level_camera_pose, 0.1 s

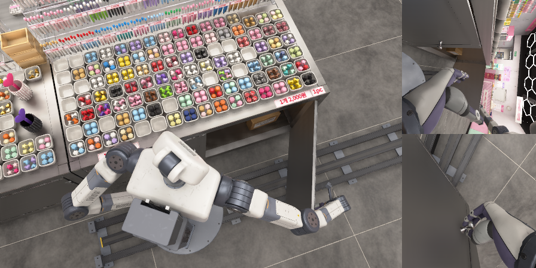R 544 1633 142, -84 52 -16, 52 85 3, 0, tips 11 41 122, 24 52 124, 6 49 124, -10 43 56, -22 42 51. L -66 1424 278, 92 -38 -5, -27 -55 -79, 96, tips 15 12 123, 21 -106 124, 4 -106 125, -13 -107 122, -28 -104 102. Base. Camera 1992, 0 94 33, 100 0 0
R636908286416552484552585503000t500500500i500500500m500500500r500500500l500500500 L483856319592462495473445421096t500500500i500500500m500500500r500500500l500500500 B500500500

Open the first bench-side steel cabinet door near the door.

R636908286417553484553585503000t500497499m499503501r500499500l501500500
